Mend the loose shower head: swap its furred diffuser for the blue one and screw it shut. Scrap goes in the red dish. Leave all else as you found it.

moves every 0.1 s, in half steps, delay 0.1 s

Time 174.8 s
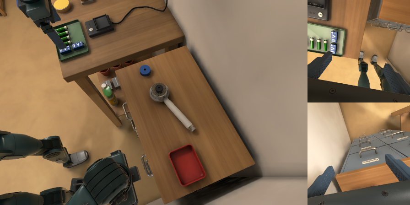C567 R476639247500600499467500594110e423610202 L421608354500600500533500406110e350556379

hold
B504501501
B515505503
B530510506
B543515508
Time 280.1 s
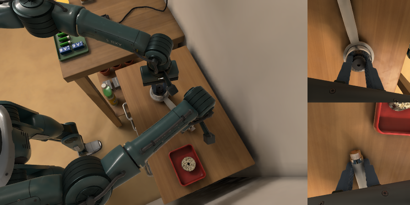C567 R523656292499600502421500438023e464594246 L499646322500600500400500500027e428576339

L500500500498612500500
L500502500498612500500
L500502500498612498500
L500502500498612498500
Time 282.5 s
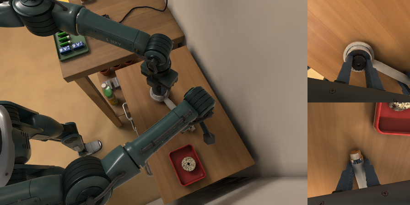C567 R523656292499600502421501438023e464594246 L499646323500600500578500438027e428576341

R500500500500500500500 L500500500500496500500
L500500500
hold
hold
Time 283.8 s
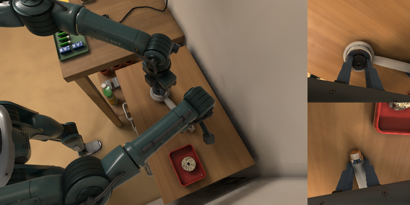C567 R523656292499600502421501439023e464594246 L499646323500600500564500423026e428576341

hold
hold
hold
hold
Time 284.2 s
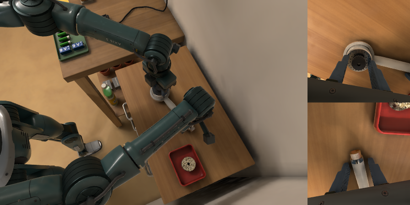C567 R523656292499600502422501438049e464594246 L499646323500600500563500422050e428576341

hold
R500498500 L500498500
R500490500 L500488500
R500480500 L498472500
R498462500 L492452500
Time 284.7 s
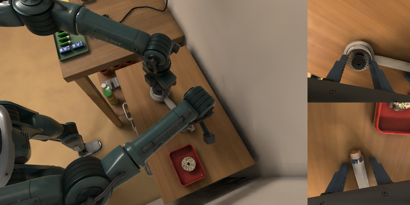C567 R523655292499600502422501438050e464594245 L499644323501600500563500422050e428574343

R496448500 L480436502
R488436502 L460430505
R478430504 L438436507
R474432504 L428442509
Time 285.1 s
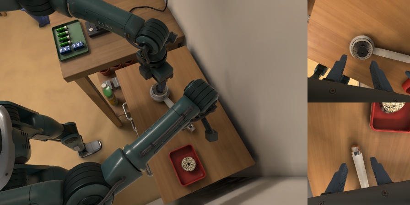C567 R521643292499600502422501438050e465593241 L493631323501600500563500422050e424566358

R474442504 L432448507
R480458504 L448462505
R488474502 L468476501
R494488500 L486490500
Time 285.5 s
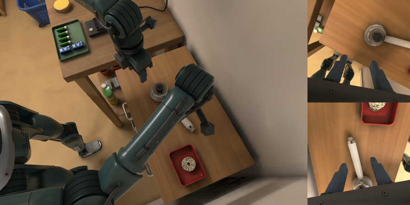C567 R516632293499600502422501438050e466592239 L480622324501600500563500422050e419561370

R498496500 L496498500500500500500
hold
hold
hold
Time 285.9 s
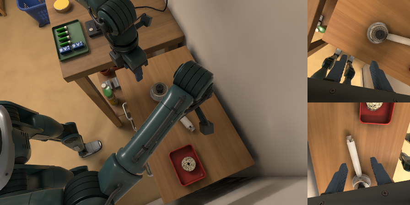C567 R516631293499600502422501438050e466592239 L479621324501600500563499422050e419561370

L500500500
hold
hold
hold
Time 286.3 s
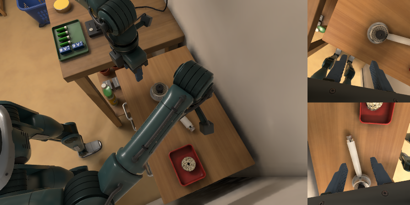C567 R516631293499600502422501438050e466592239 L479621324501600500563500422050e419561370

hold
hold
hold
hold
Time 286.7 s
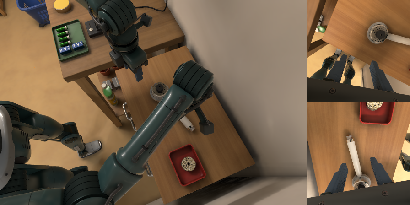C567 R516631293499600502422501438050e466592239 L479621324501600500563500422050e419561370

done
